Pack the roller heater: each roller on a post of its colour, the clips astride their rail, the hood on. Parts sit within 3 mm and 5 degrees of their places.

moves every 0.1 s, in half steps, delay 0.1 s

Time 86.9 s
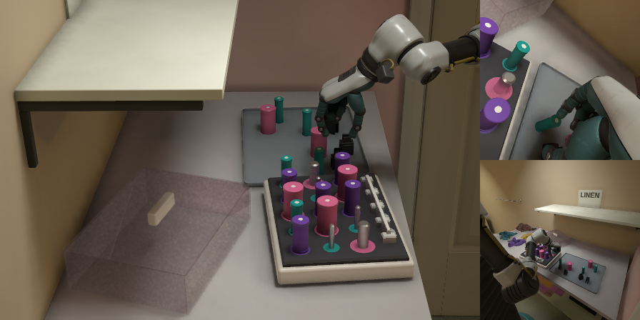C528 R547679610503600508403501523023t515520624i515574625m506543574r490540566l478539559e638635644

R506516605512520495500
R505516603512520495500
R503518605513520498500
R503518605513518498500
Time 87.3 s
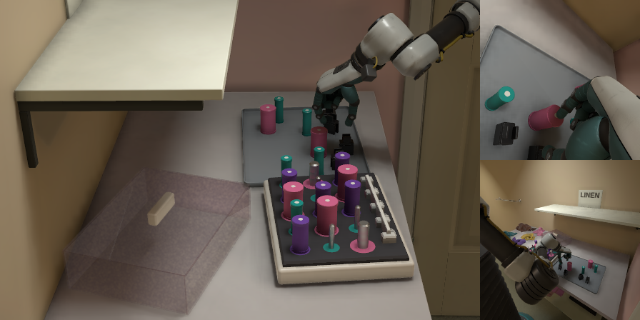C528 R548684634507599515407501536023t515520624i515574625m506543574r490540566l478539559e634620661

R505516603512518495500
R504516600511518496500
R505518593511516496500
R503522568510512498500
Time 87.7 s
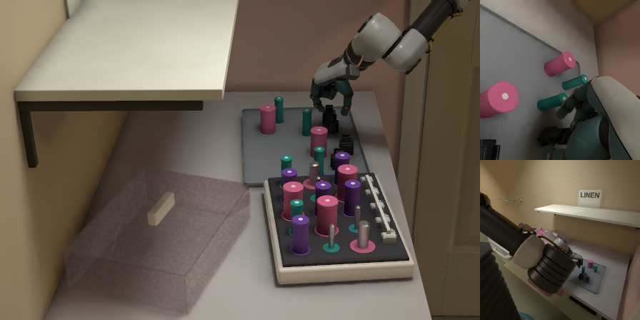C528 R549688656513597522412501548023t515520624i515574625m506543574r490540566l478539559e629607669

R502524541507508498500
R501516517
R500504503
hold
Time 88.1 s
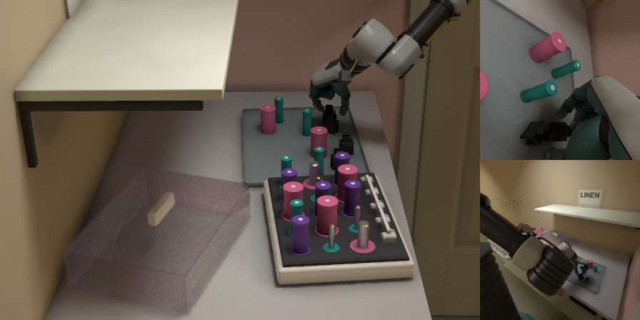C528 R549692662514596524414500551023t515520624i515574625m506543574r490540566l478539559e631610668

hold
R500508497500502500500
R501520496
R501522496
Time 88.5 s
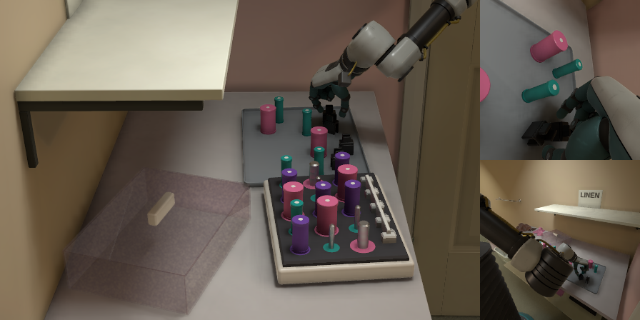C528 R549694661515596523415500552023t515520624i515574625m506543574r490540566l478539559e632614666

R500518497t501505500i500495500
R500514497t500505500i500490500
R501510498t500505500i500496500
R500504497t500504500i500495500
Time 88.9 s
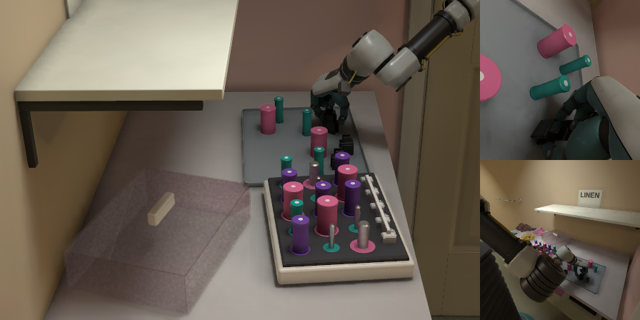C528 R549698661515596524415500552017t515524624i515568626m506543574r490540566l478539559e634618662

Ri500497499
Rt501506498i501492498m500500498r500500498l501500498
R501494498t502511497i502488497m500500497r500500497
R500476497499498502500t501511497m500500497r500500497l501500497
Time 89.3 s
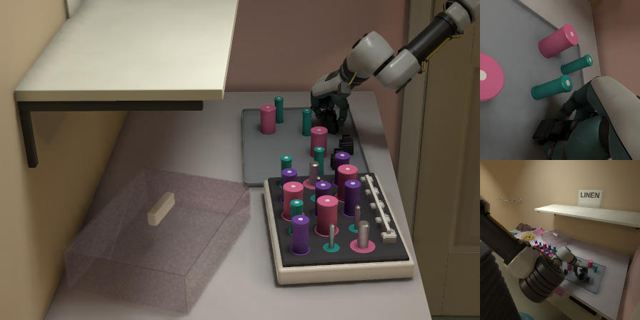C528 R549698661515596524415500552015t515525624i515566625m506544573r490540564l479539558e634618662

R499458492500494503500m500500497r500500497
R501458477502484501500m500500497r500500497l501500497
R505470463501474498500m500500497r500500497
R507484454501466498500
